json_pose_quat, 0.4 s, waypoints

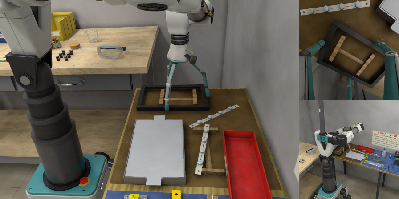R 483 78 723, 1 1 -100, -100 0 -1, 175, tips 0 -96 198, 83 48 199, -83 48 199. Camera 483 -774 1234, -12 84 -52, 99 9 -7
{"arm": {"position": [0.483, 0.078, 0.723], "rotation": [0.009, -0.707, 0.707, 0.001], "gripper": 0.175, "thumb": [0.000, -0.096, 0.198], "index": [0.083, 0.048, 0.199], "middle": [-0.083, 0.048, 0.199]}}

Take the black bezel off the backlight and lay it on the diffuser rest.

{"arm": {"position": [0.484, 0.079, 0.721], "rotation": [0.010, -0.708, 0.706, 0.001], "thumb": [0.000, -0.097, 0.198], "index": [0.084, 0.049, 0.198], "middle": [-0.084, 0.048, 0.198]}}
